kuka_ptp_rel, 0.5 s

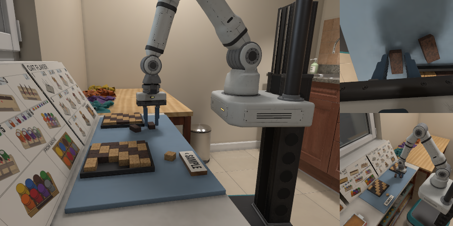R joints -14 35 128 0 16 -87, 450 97 37, 0 0 -100, 98 20 0, 31. Torso joints 488. Camera 432 945 278, -6 -97 -23, -100 6 1

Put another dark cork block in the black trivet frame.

PTP_REL {A1 -0.10, A2 0.09, A3 -0.01, A4 -0.01, A5 -0.08, A6 0.09}
GRIP(0.3)
